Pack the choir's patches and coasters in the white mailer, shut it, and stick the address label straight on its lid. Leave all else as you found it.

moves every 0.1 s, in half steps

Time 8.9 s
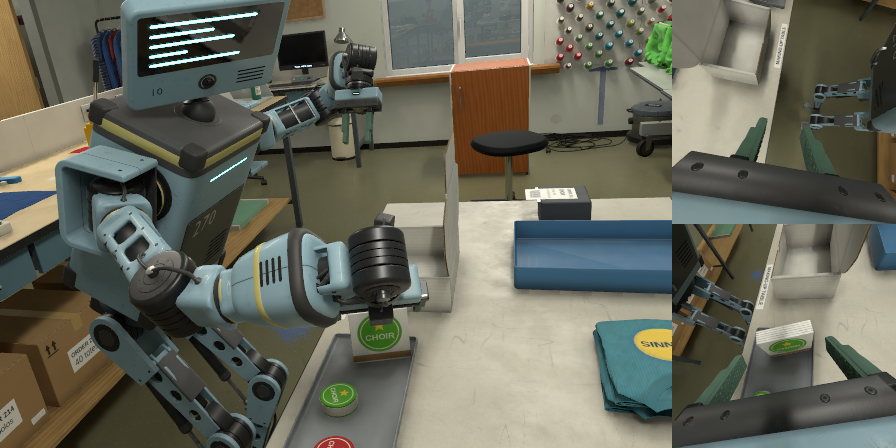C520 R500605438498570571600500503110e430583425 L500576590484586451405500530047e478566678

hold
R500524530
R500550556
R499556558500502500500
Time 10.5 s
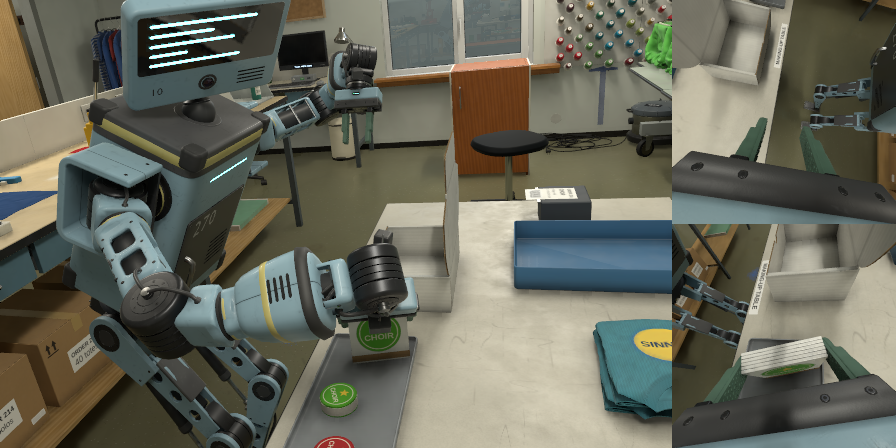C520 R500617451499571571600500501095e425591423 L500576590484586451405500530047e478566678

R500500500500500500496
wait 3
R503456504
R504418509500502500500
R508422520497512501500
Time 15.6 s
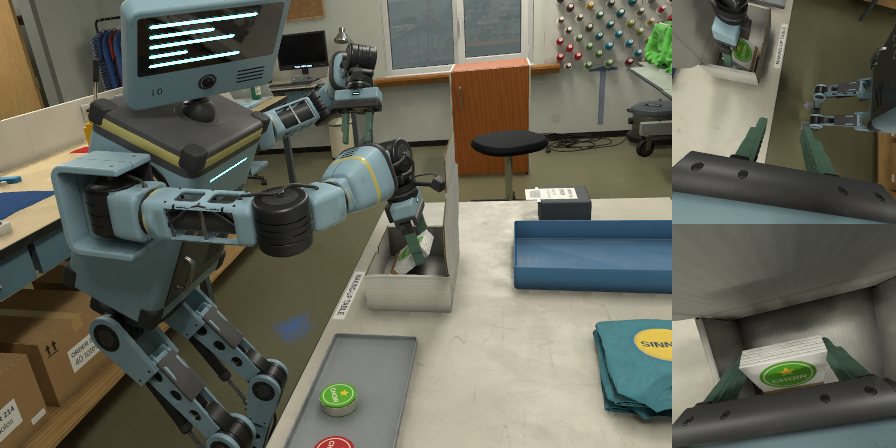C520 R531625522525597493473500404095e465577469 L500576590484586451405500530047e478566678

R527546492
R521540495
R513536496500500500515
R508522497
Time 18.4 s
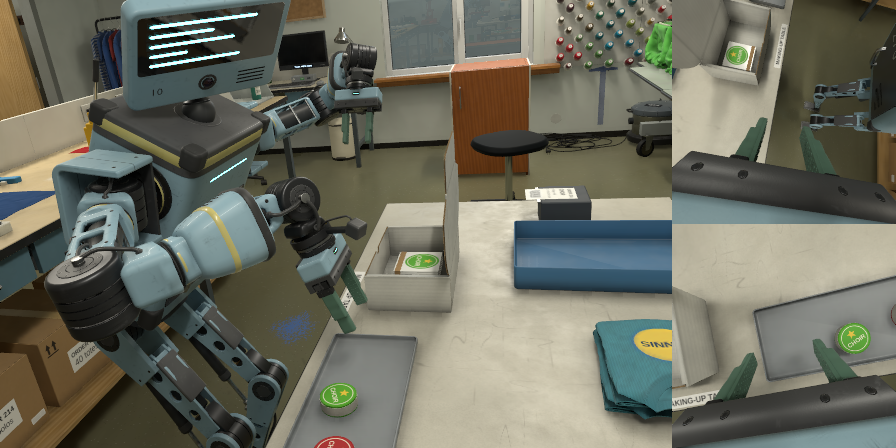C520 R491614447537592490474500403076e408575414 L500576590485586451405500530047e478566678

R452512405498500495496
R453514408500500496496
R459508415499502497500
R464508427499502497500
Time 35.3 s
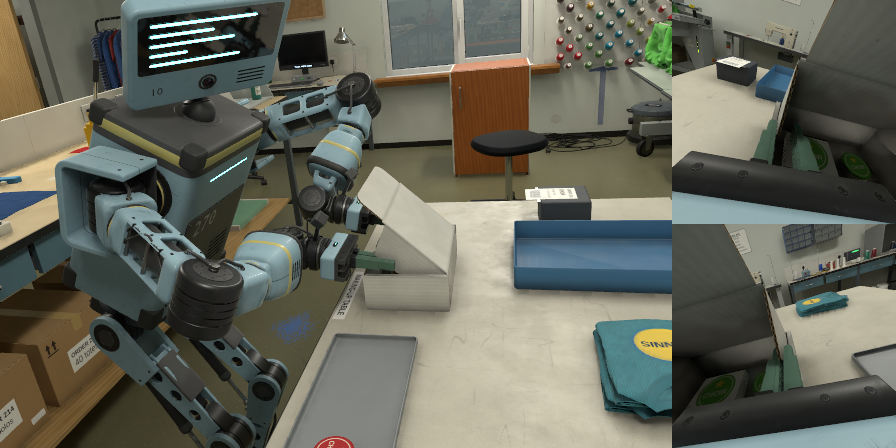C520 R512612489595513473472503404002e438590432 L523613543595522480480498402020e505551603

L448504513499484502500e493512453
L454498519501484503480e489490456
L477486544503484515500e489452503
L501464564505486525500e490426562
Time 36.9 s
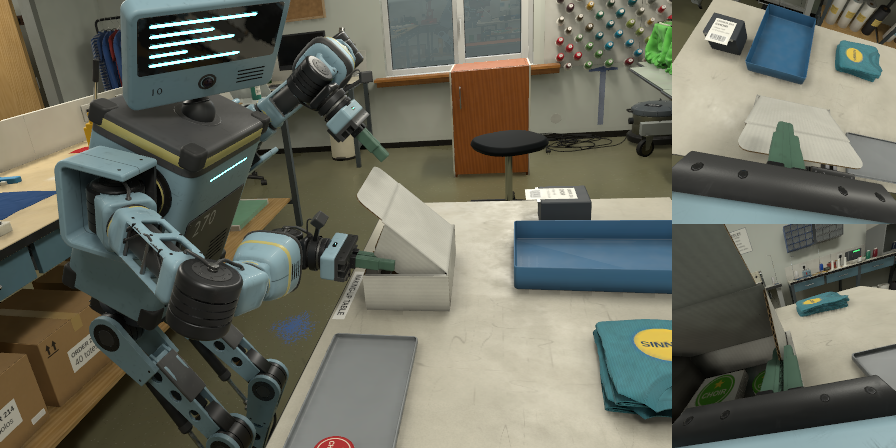C520 R512612489595513473472503404002e438590432 L513571529561578484475500403000e495527613

L475532410501502503500
L469536430
L464542465500500500500
L462548496
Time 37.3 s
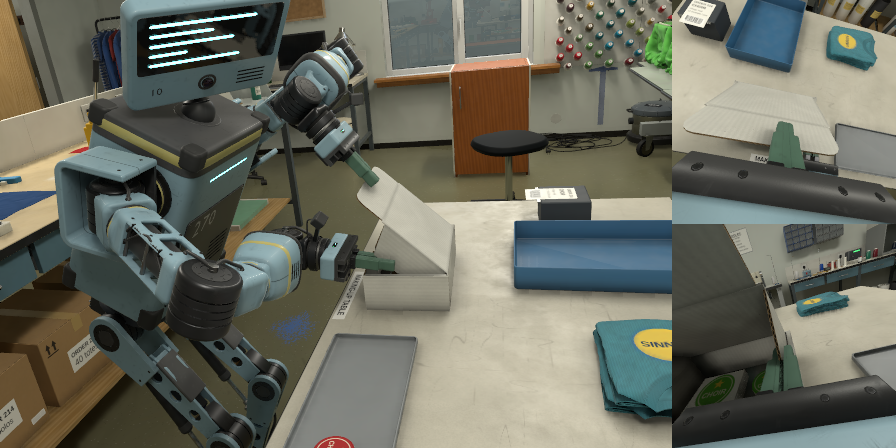C520 R512612489595513473473503404002e438590432 L505581514560579484474500403000e494529597

L473554508
L484562505
L500570500
L513570498e512528490
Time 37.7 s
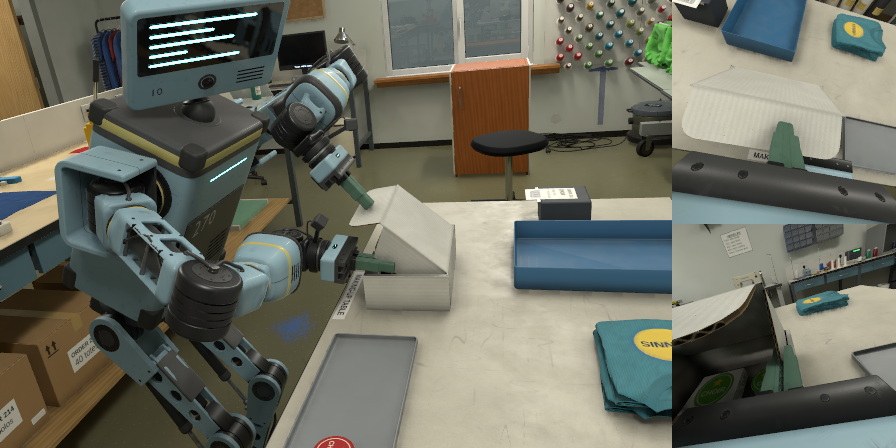C520 R512612489595514473473503404002e437590432 L503593515560578484474500403000e496533595

L532560494
L538546493
L512518499
R500496500500502500518 L486492506
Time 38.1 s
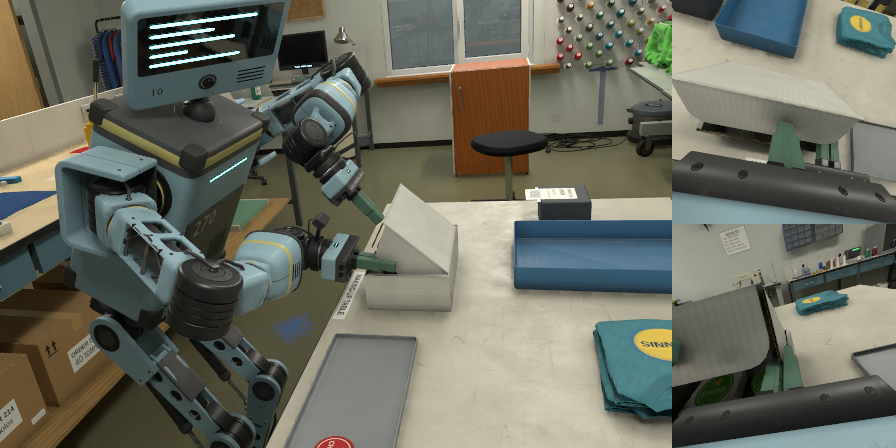C520 R512612489595515473472503404003e438590432 L507599514560578484474500403000e498537594

L476470508
R494502503 L478466507
R476504508498506499500 L488478505
R459504510500514500500
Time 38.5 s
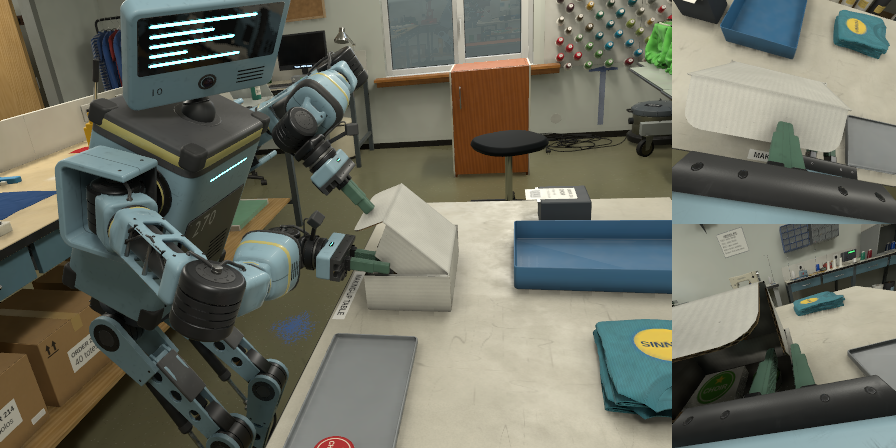C520 R509612490594514469469502405020e438591433 L503593515560579484474500403000e497534594

R451504513500516500500e520524526
R451500504501514503500e511516517 L500500500
R462490464507508513500e474488473
R476480429512502524500e435458434
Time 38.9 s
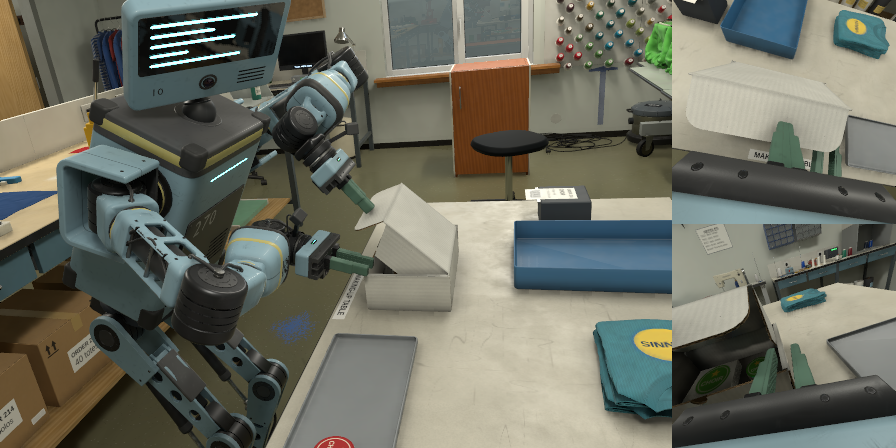C520 R500611486590522462461503408020e438593433 L503593515560579484474500403000e497534594

R498472436513492527500e428442431
R516466461514482525500
R527464478514478525500
R531460480514478525500
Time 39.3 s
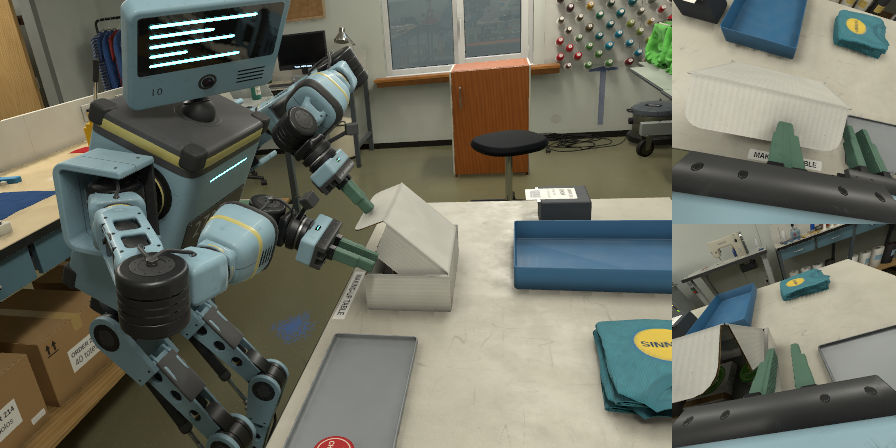C520 R503603477588542477472506404020e424581421 L503593515560579484474500403000e497534594

R531460480513478527500
R531460480513478527500
R531462484514478525500
R531468489514478525540
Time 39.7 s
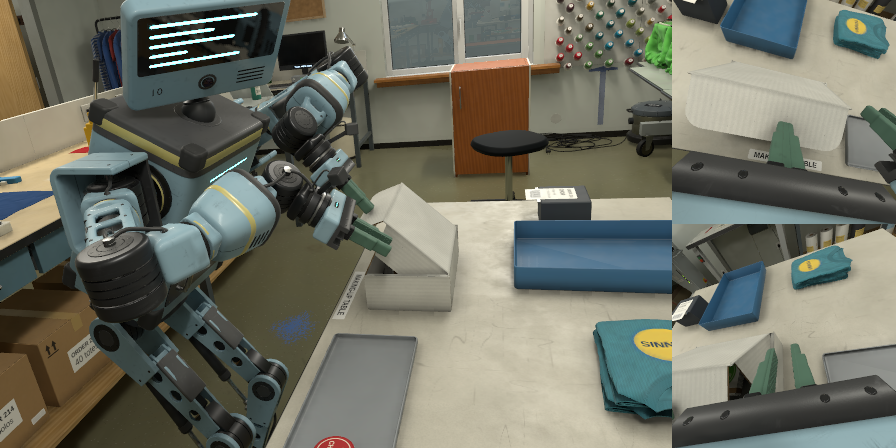C520 R510595474580559496487511402020e417571417 L503593515560579484474500403000e497534594

R530478498514478525540
R534486509514478525540e519476507
R536494521514478525540e535478516
R540504532514478525538
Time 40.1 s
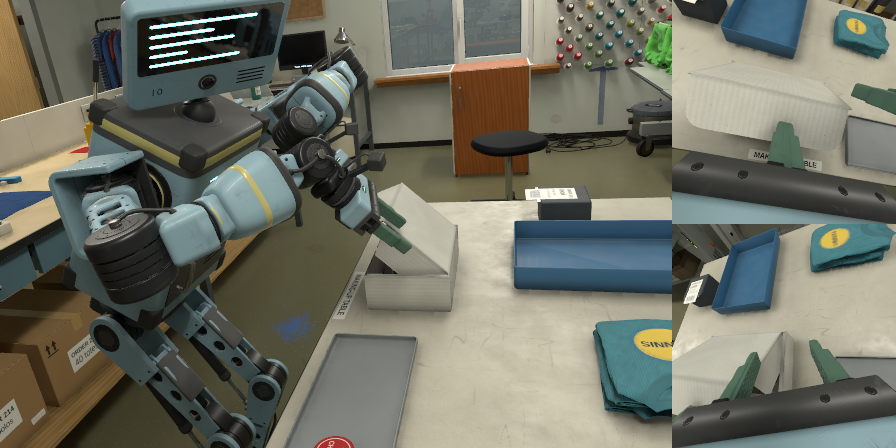C520 R517592476567573516501520402076e421565419 L503593515560578484474500403000e497534594

R542516545512478524500
R541524551511478526500
R542524554512478524500
R542524554512478524500
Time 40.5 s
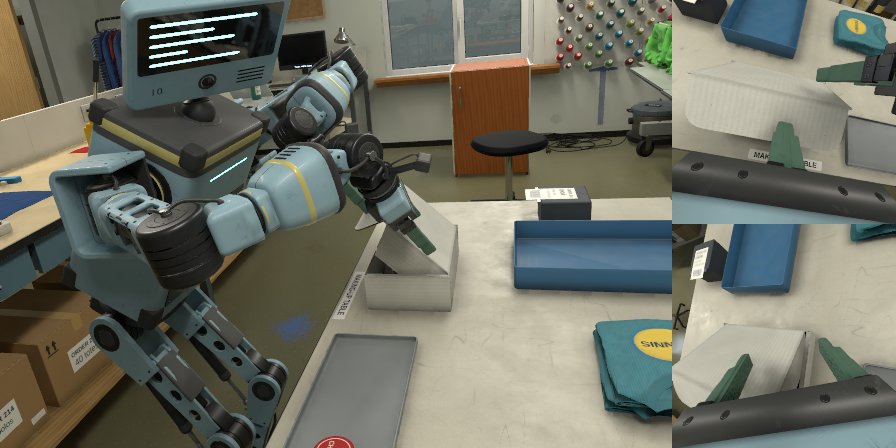C520 R527596487548581533512531406092e435566427 L503593515560579484474500403000e497534594

R542526554512476524500
R544526554512476524500
R543524552510478523500e571508576
R541522551510480523500e567504583
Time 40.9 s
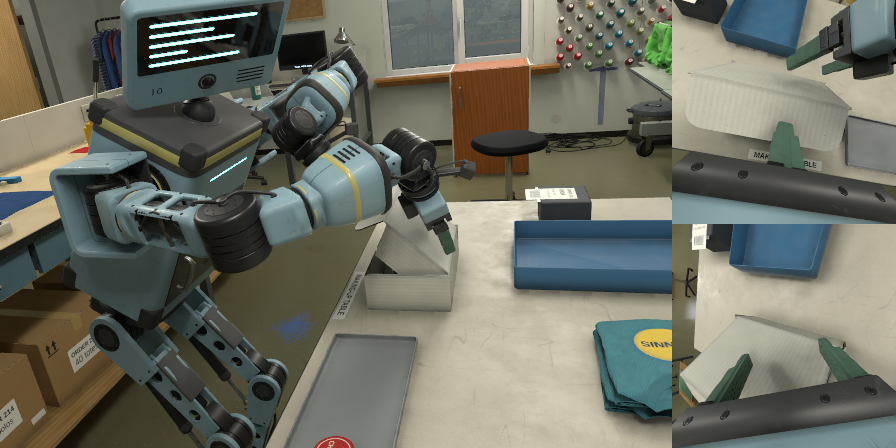C520 R536602499525585547522542412092e451569441 L503593515560579484474500403000e497534594

R537520546509482521500e563506587
R534518543509482521500e556502595
R525512529507486513500
R513506514502494505500
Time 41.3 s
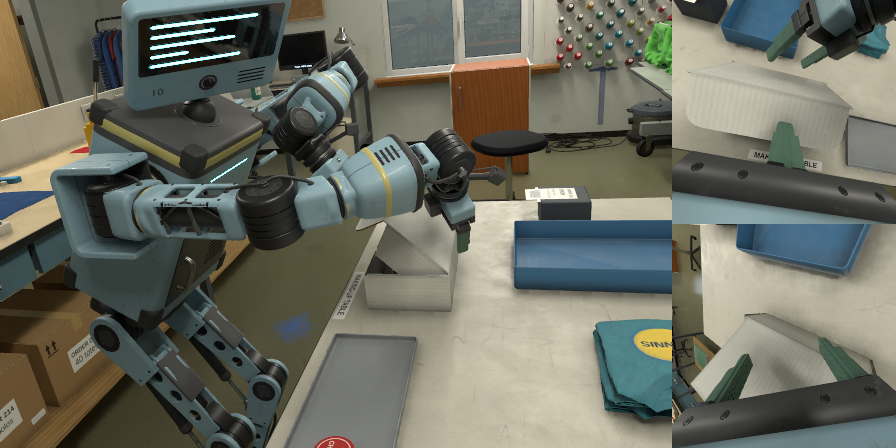C520 R542605507508584554527550418092e462569460 L503593515560579484474500403000e497534594

hold
R500500496500502500500
hold
R501510507 L499502502
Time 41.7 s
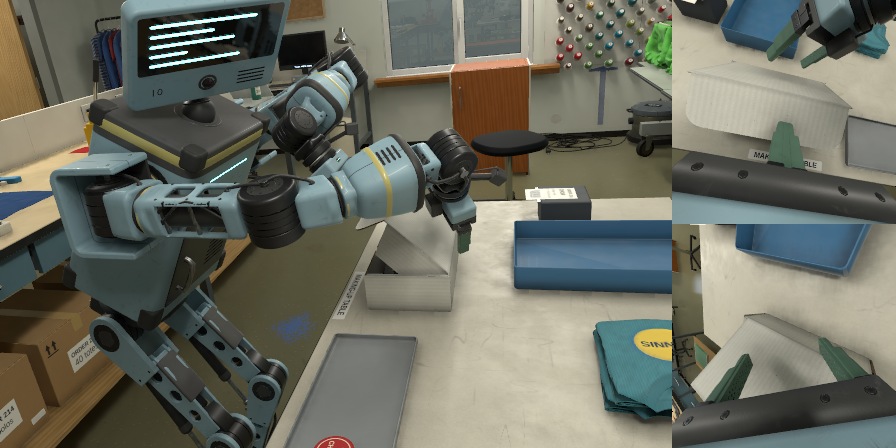C520 R542605507508584554526551418092e463569461 L503593515560578484474500403000e497534594

R497526523500498500500 L495504504500498500500
R496536529 L494512503
R498534526499500497500 L495524502
R496524516498500495500 L500532500
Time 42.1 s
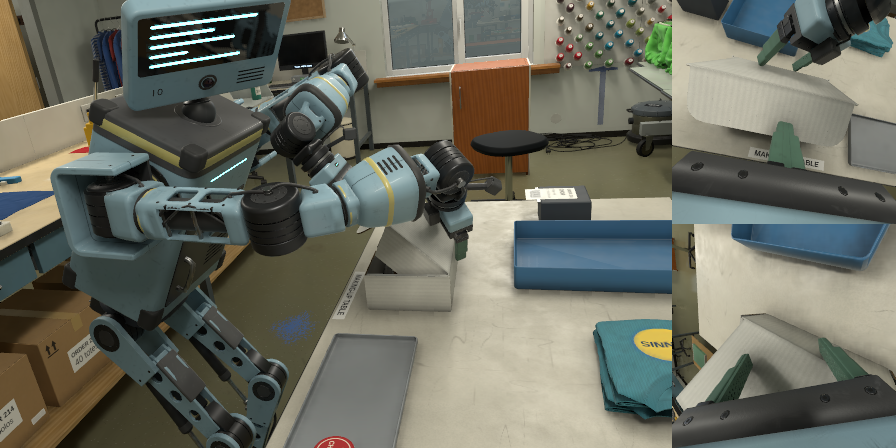C520 R542612513509584554527550418092e463573462 L502597516560578484475500403000e497535594

R491512509498500495500 L508540497
R488508505498500495500 L513540496e505514494
R487510502496498491500 L515536497
R490510502494498486500 L514532498
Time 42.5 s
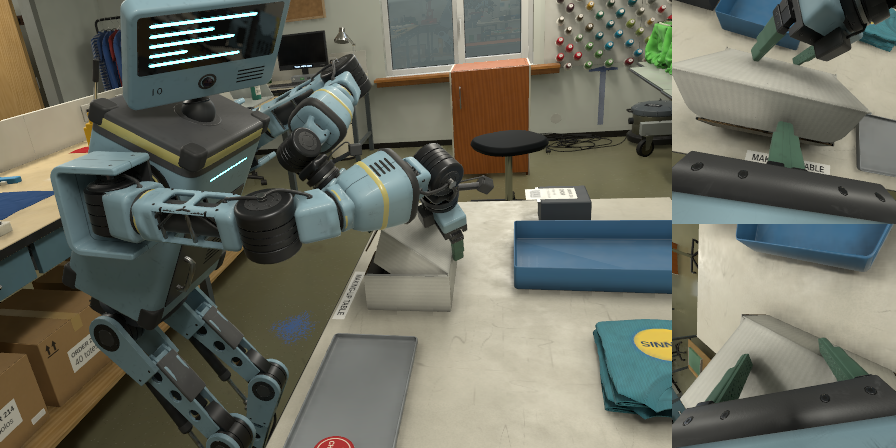C520 R540612514515584553530547417092e461574458 L504605515560579484475500403000e498538592

R490512502493498478500 L512532499
R492512503494498481500 L507522499
R493510501 L505510498500500500500
L505502498
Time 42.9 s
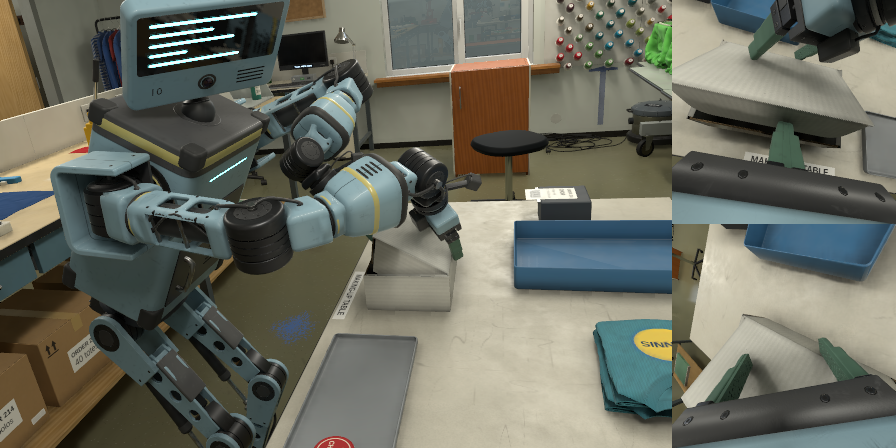C520 R540613514524583551535541416093e458575452 L504609515560579484475500403000e499541592

hold
hold
R495512502494500490500 L503512499
R493514501491500477500 L499524502
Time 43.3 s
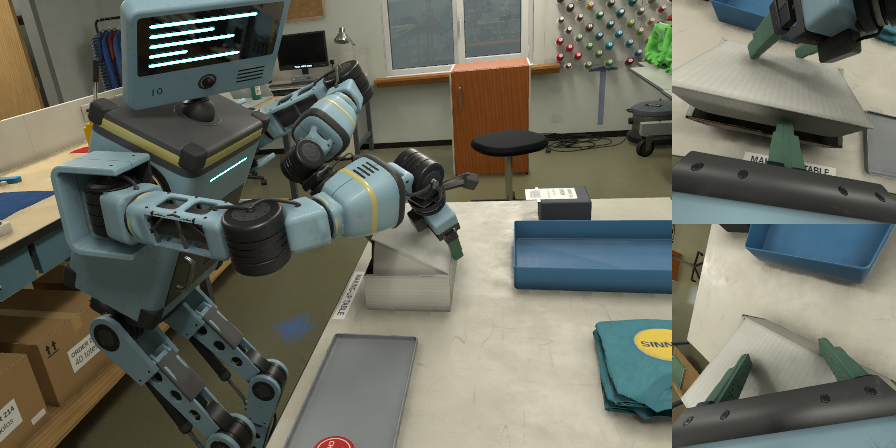C520 R540613514530582549537537415093e457575451 L504610515559579485475500403000e499542591

R493514501490498472500 L495520502
R493516501490498472500e476498467 L493510501
R493516501489498469500e477500470 L485500503
R494516499489500469500 L476490508
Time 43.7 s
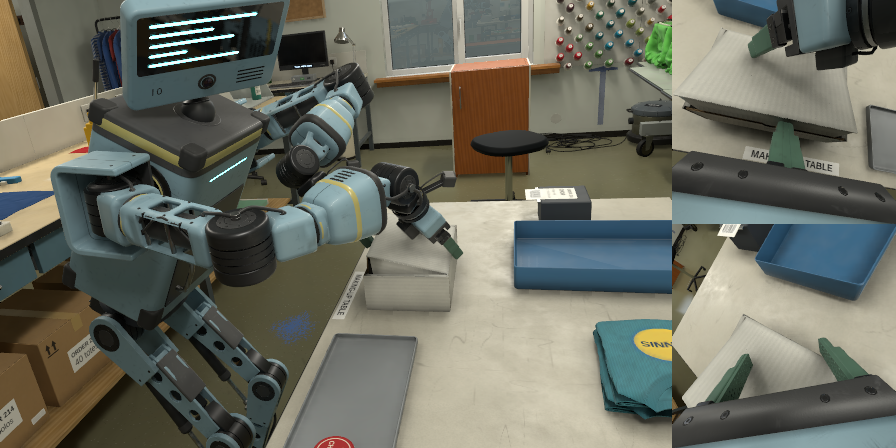C520 R539614514548575545545522414092e452576444 L501612516560579484475500403000e499543590

R494516499489500469500 L471476508
R496518500490500472500 L474464507
R496520500493500483500 L480446503
R496522500497500494500 L487440504e487462511
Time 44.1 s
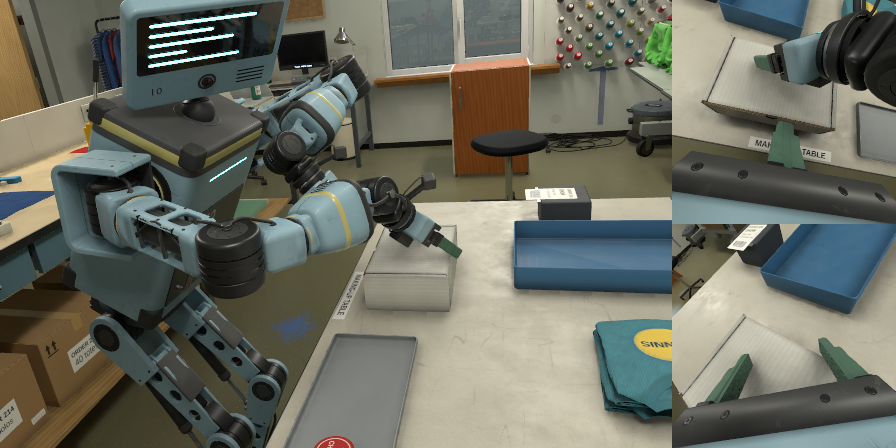C520 R538615514562567541548509413093e448578439 L495603517560579484475500403000e498539591

L495460502
R498522499498500504500
hold
hold
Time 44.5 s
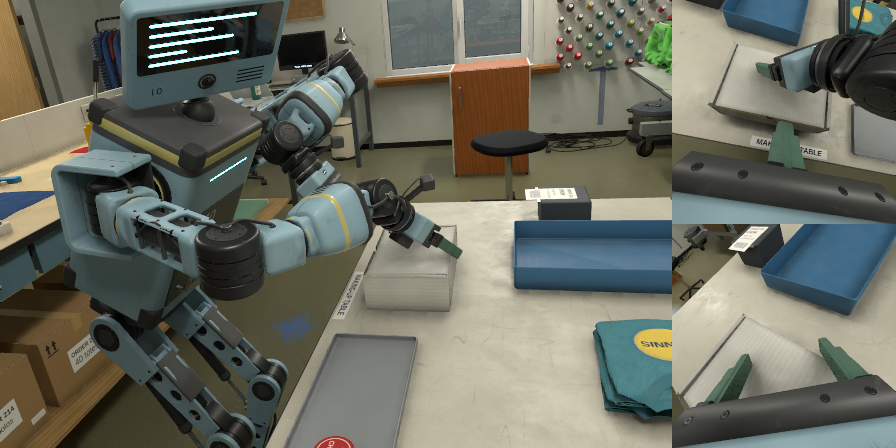C520 R539615514562566541548509413093e448579439 L495600517560579485475500403000e497535592

L500500500
hold
R495496497498502504460 L520500513492496503540
R495456493499502506460 L554502535478490507540
R492432480503508508460e493454487 L576502553470488509540
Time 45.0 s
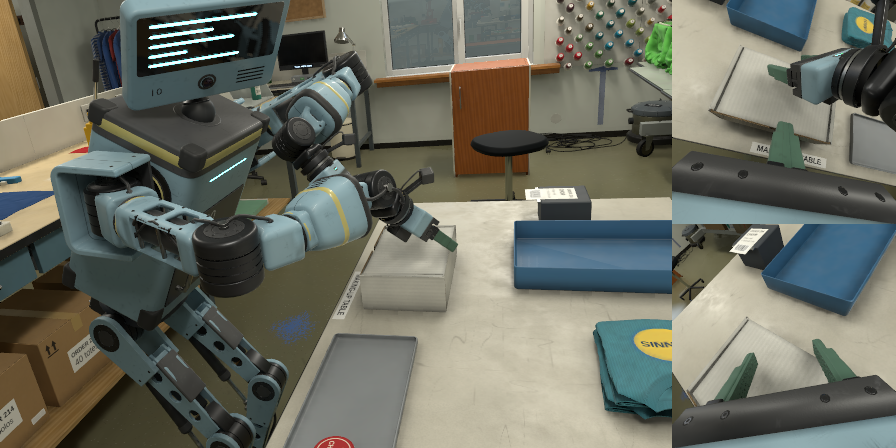C520 R538609513561568541547510412070e448577439 L502600522558579479480490403000e499537599

R482448461503518515460 L582500559468488510540
R471472444507526522460 L583500557465486511540e516536626
R468482436509528523460 L582500554465486511540
R467484433509528523466 L581502556466486509530
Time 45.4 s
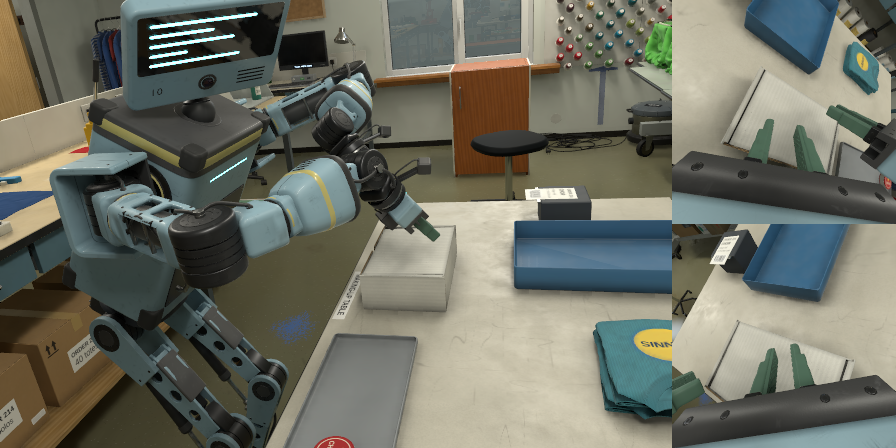C520 R531603501557575533528520406012e443570433 L520600534555576465491464407036e503545626

R467484438509526523500 L581502556468486510500
R467484438509526523500 L583502557468486510500e482542595
R466484435507526522500 L583502557466486509500e477542587
R466484435507528522500 L581506556466486509500e474540581
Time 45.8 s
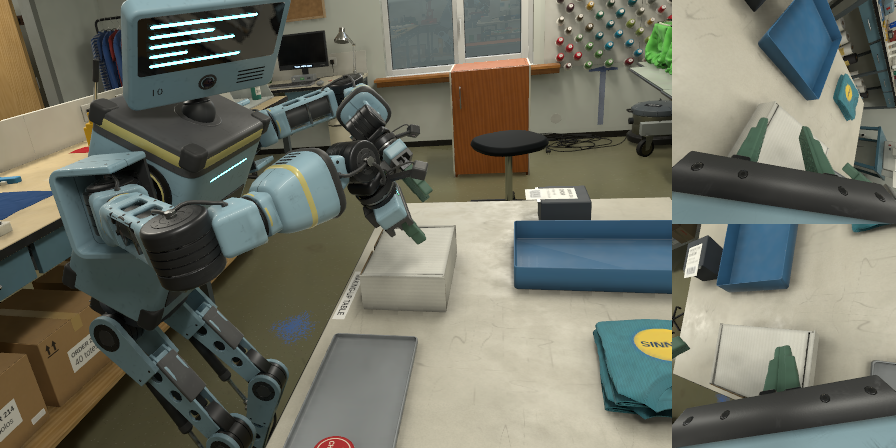C520 R524599487551582527505529404000e436567427 L538600546554570452504441419045e500555647

R467486438509528523500 L583506557468486510500
R467486438509526523500 L583508557468486510500
R465484437509526523500e467484481 L581508556466486509500
R471488451507522517500e477482488 L580510558466486509500
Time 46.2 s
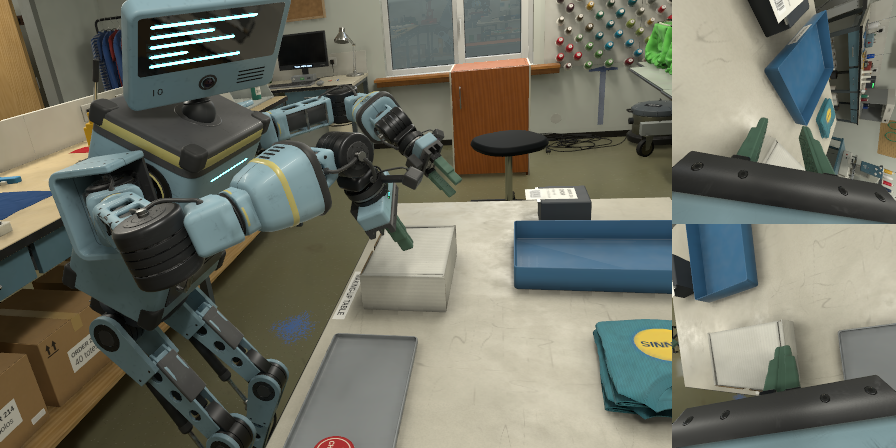C520 R516596474542588524481534408000e429564423 L556602558554560441517424437045e494564660

R487494477 L580510558468486510500
L583510557468486510500
R503504499499500502500 L583518557468486510500
L583512557466484509500
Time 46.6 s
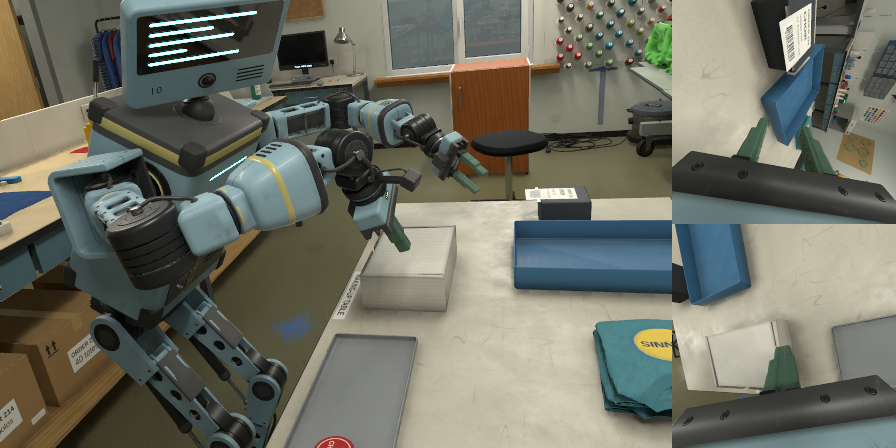C520 R516596472541588523478534409000e428563422 L574604571556549434529413460045e491569664

L582510559466484509500
L579512557469486508500e503552495
L570512548473488508500e504558488
L555510538478490507500
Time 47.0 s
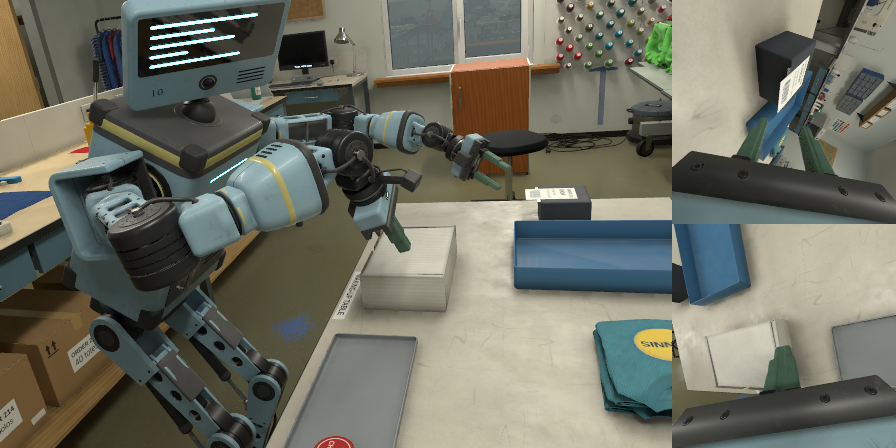C520 R516596472541588523478534409000e428563423 L590606582560538430538409484045e492579663

L536502526485494503500
R497502501 L519504512492496503500
hold
hold
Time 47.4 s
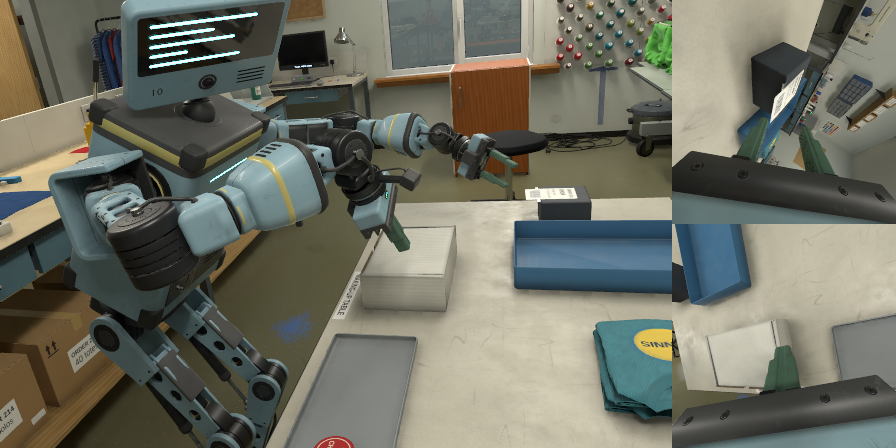C520 R516596473541588523478534409000e428563422 L593607585562535429539409490045e492583661

hold
hold
L512514481
L525524461500502500500
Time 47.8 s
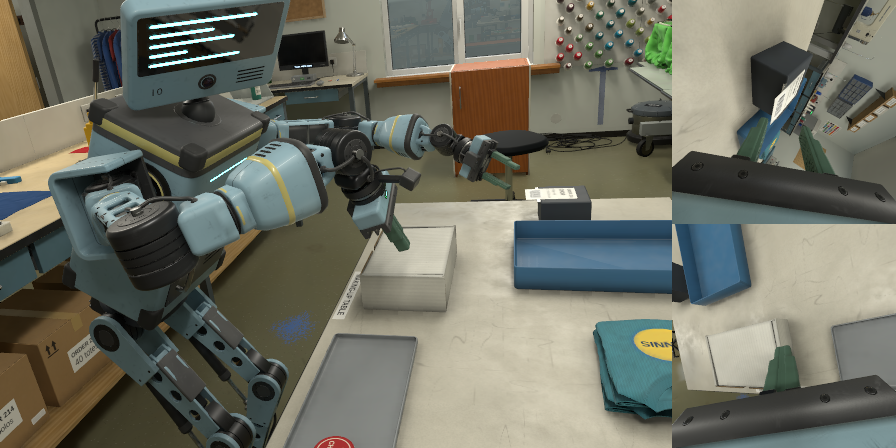C520 R515596473541588523478534409000e428563422 L595609582561535429539409490045e493584660

L530528455
L529522461
L527518466
L524516472
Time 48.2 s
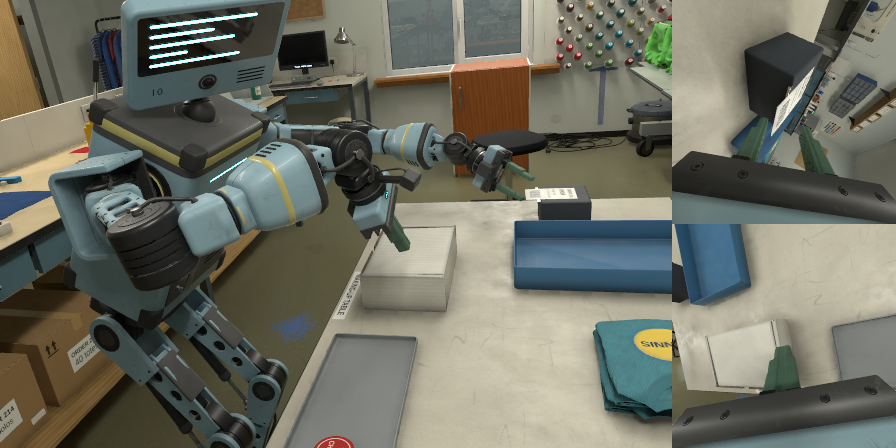C520 R516596473541588523478534409000e428563422 L601613574561534429539409489045e498588649

L516510483
hold
R500500500
L500498500500500500460
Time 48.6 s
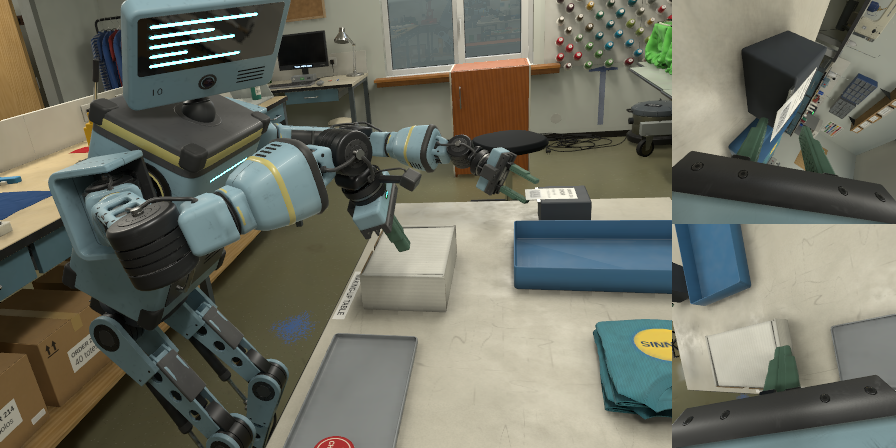C520 R516596473541588523478534409000e428563422 L603614572561534429539409490044e500589645

L500500500500500500460
L498500499500500500462
L500500500
hold
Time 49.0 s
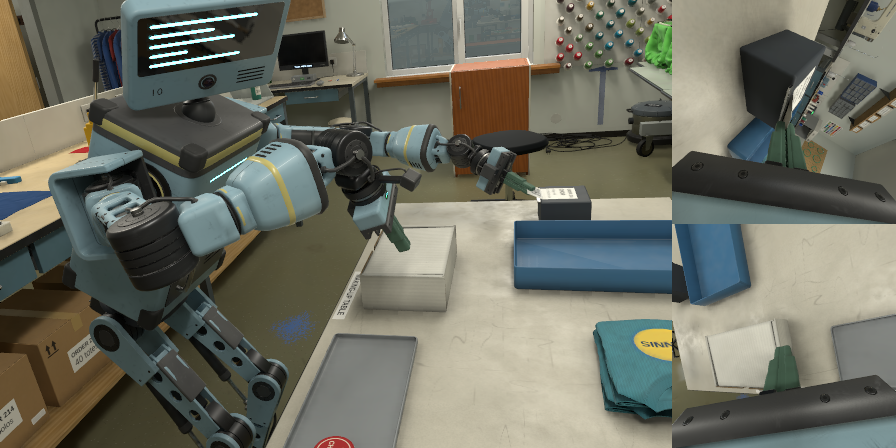C520 R516596472541588523478534409000e428563422 L603614572561534429539409490000e500589645

hold
hold
hold
hold
Le503480504
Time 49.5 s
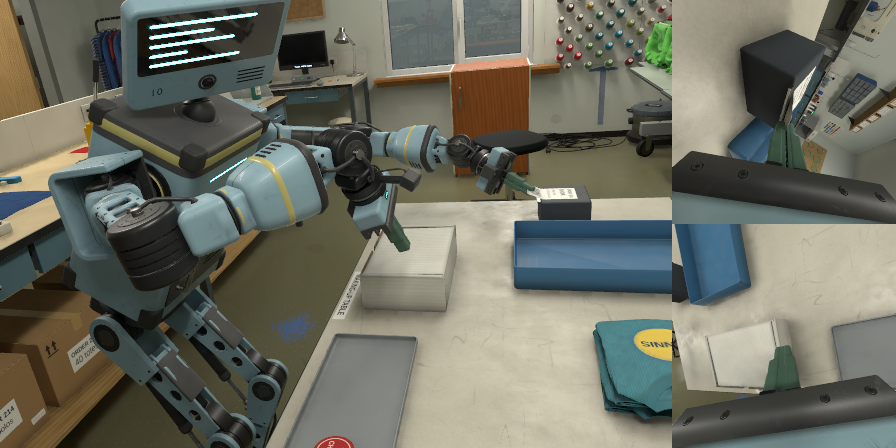C520 R516596472541588523478534409000e428563422 L603614572561534429539409490000e500589645

Le505468503
Le506468501
Le504472500
Le505474498
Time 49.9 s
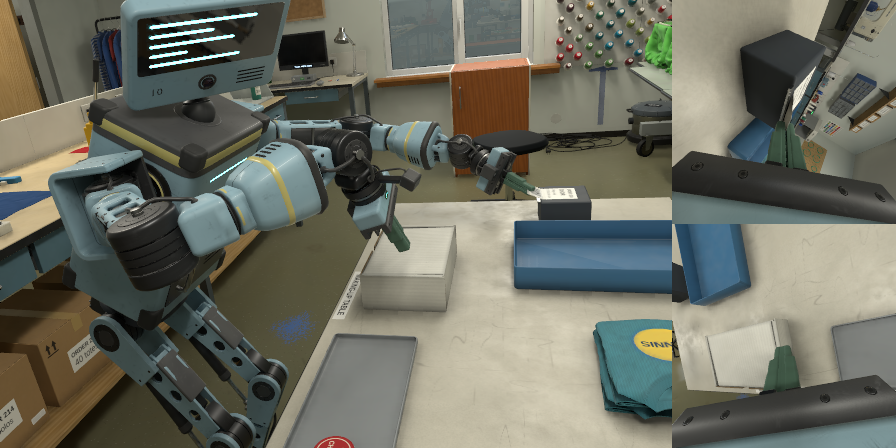C520 R516596472541588523478534409000e428563422 L603614572561534429539409490000e501583646

Le503476499
Le504476497
Le505478496
Le502478496
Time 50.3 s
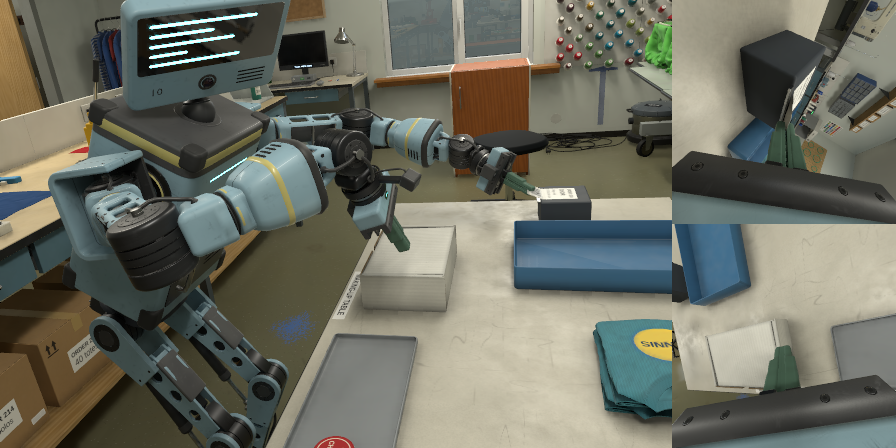C520 R516596472541588523478534409000e428563422 L603614572561534429539409490000e502578645

Le505480494
Le503478495
Le500478496
Le504480493
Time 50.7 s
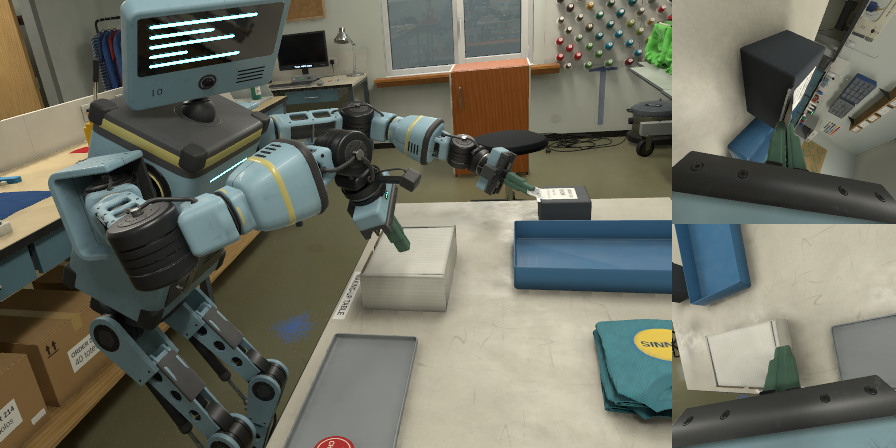C520 R516596472541588523478534409000e428563422 L603614572561534429539408490000e502574644

Le505480491
Le502478492
L495484502
L484442505
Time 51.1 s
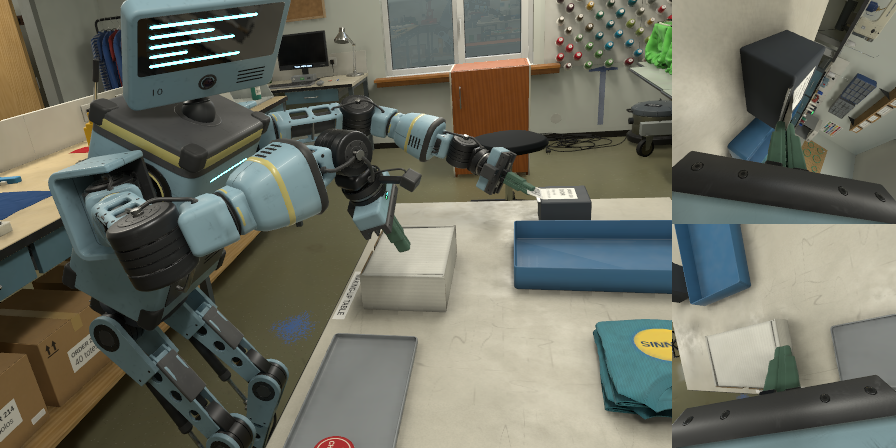C520 R516596472541588523478534409000e428563422 L602613572561534429539409490000e503570643

L467408503
L446410487499500497500
L428434469
L419468453500500496500
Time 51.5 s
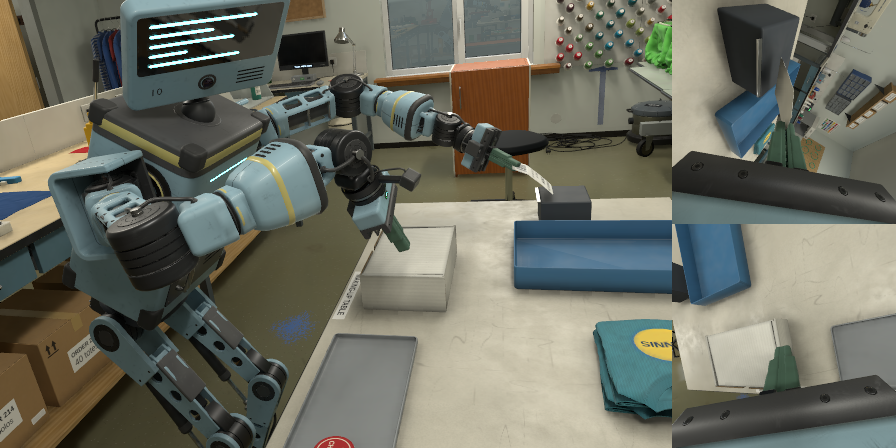C520 R516596473541588523478534409000e428563422 L591596570562533429538408490000e497555652

L412490443498502495500
L406498438498502495500
L406498438498502495500e492518520
L406500438498502495500
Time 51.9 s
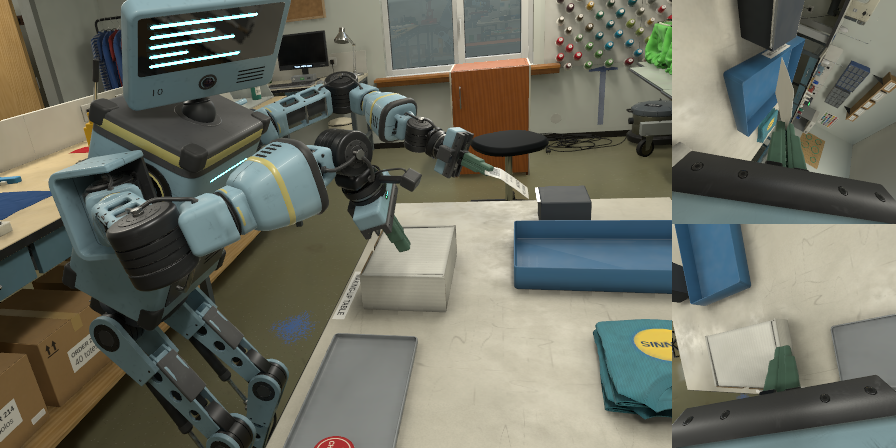C520 R516596472541588523478534409000e428563422 L574594559563531428535407490000e495556657

L405504439498500495500
L408500438498500495500
L406504438497502496500
L408504438497502496500e517508473
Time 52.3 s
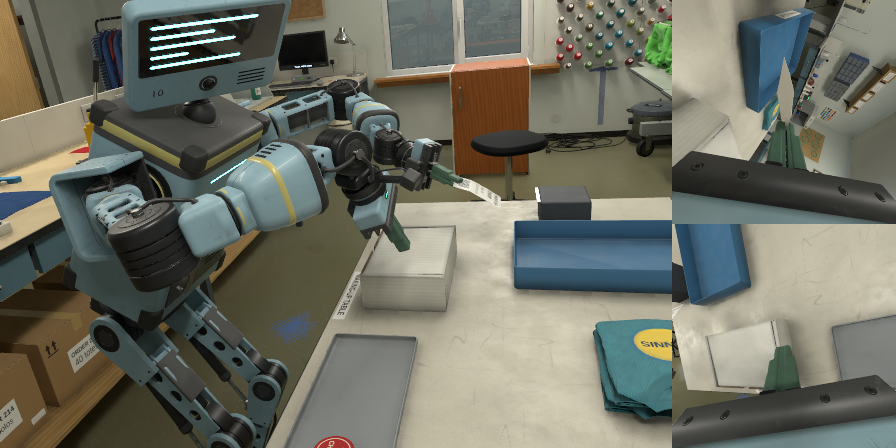C520 R516596472541588523478534409000e428564422 L551595544563527428531405491000e496560656

L407506440
L406506438499500497500
R507506513 L406510438499500497500
R528512546500502500500 L408510438497502496500e527512426
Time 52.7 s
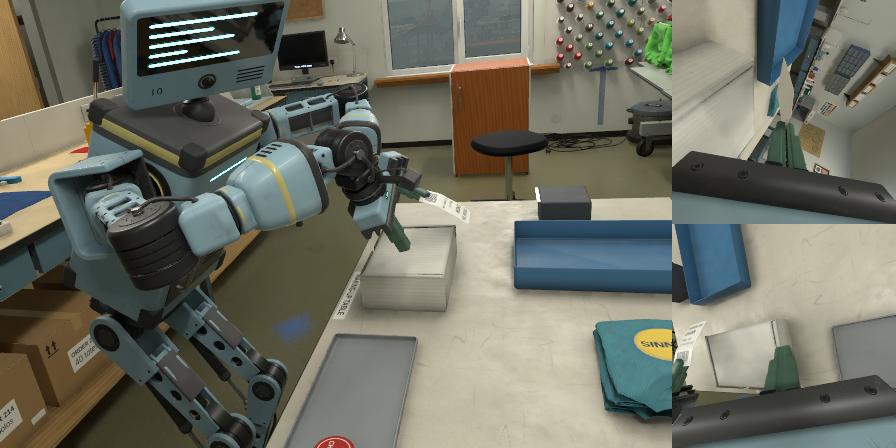C520 R516596473541588523478534409000e429563423 L531597531564526427529405492000e502562645

R544520575500504500500 L407510440497502496500
R550522585500506500500 L407510440499500497500
R541518569e556500545 L424508451499500497500
R521510538e526496523 L458502473
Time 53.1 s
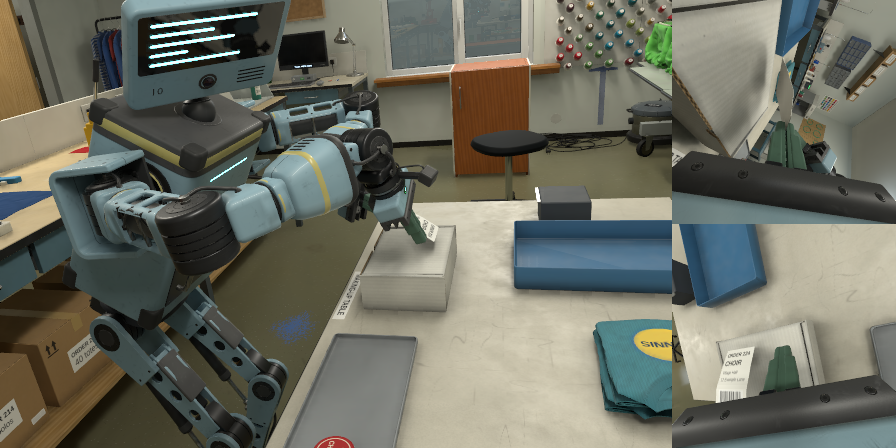C520 R526601489541589522475534409000e442564432 L512599519564524427527404493000e507566627

L488500494
R500498500 Le499492497
hold
hold
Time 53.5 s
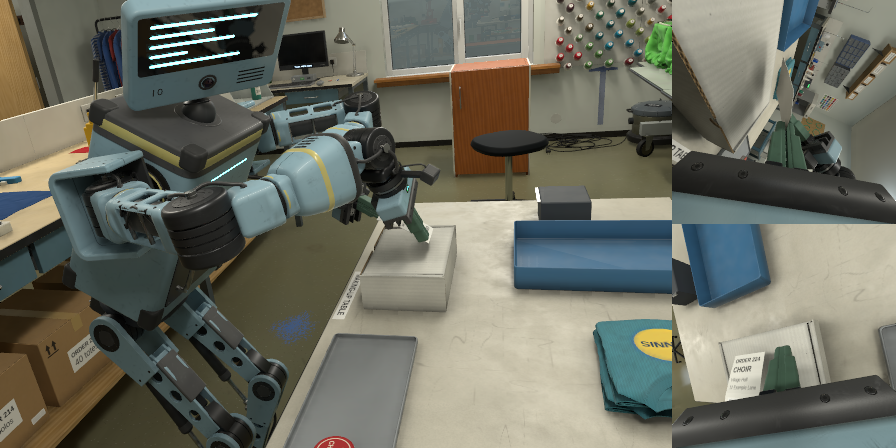C520 R526600491541588522475534409000e443563433 L510598518564523427526404493000e507565625

hold
R513510536 L501516498
R525522574 L499534497500498500500
R530530590498500499500 L499542497
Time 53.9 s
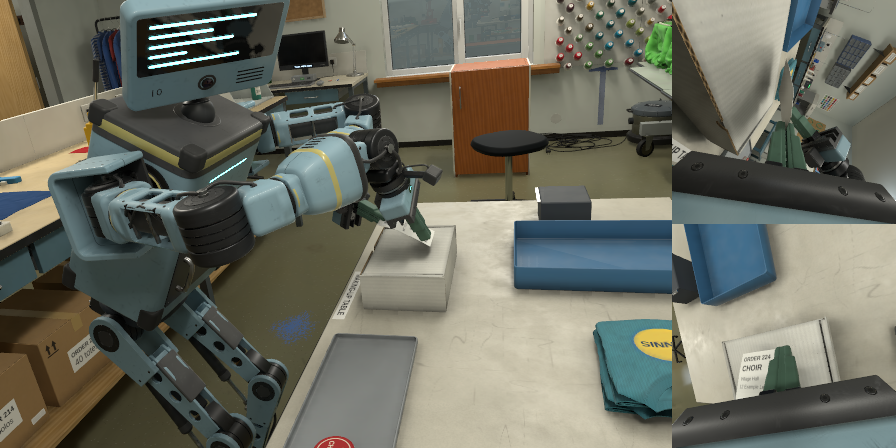C520 R529603498541588522475535410000e447564438 L510602517564523427527404493000e507568624

R529530583 L499540497
R520542565e535514545 L497540496501498498500e501524485
R512554542e523520530 L499538497
R506546519e508520511 L499524497
